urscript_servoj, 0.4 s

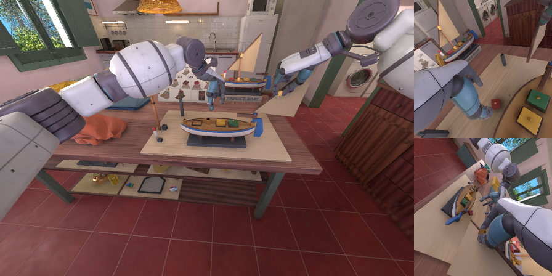R joints 122 55 -62 94 105 -71 -54, 823 -242 231, 41 3 -91, 8 99 7, 1, tips 21 44 153, 24 74 155, 9 56 79. L joints 124 30 -73 82 79 -69 22, 896 4 141, -8 -10 -99, -85 53 2, 43, tips 22 -14 153, 22 -102 155, 9 -54 93. Torso joints 270. Base. Camera 267 6 412, 79 6 -61, 7 -100 0
servoj([2.1362, 0.9579, -1.0834, 1.6343, 1.8344, -1.2310, -0.9494]) # right
rq_move(253) # right
set_thumb([0.021, 0.044, 0.153]) # right
set_index([0.024, 0.074, 0.155]) # right
set_middle([0.009, 0.056, 0.079]) # right
servoj([2.1646, 0.5154, -1.2737, 1.4340, 1.3826, -1.2062, 0.3891]) # left
rq_move(162) # left
set_thumb([0.022, -0.014, 0.153]) # left
set_index([0.022, -0.102, 0.155]) # left
set_middle([0.009, -0.054, 0.093]) # left
set_torso([0.270])
set_base([0.000, 0.000, 0.0000])

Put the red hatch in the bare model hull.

servoj([2.1375, 0.9584, -1.0828, 1.6345, 1.8351, -1.2324, -0.9491]) # right
rq_move(255) # right
set_thumb([0.022, 0.052, 0.150]) # right
set_index([0.025, 0.067, 0.153]) # right
servoj([2.0345, 0.5041, -1.1877, 1.3058, 1.5905, -1.1464, 0.0540]) # left
rq_move(161) # left
set_index([0.022, -0.101, 0.155]) # left
set_middle([0.009, -0.054, 0.094]) # left
set_base([0.000, 0.000, -0.0001])
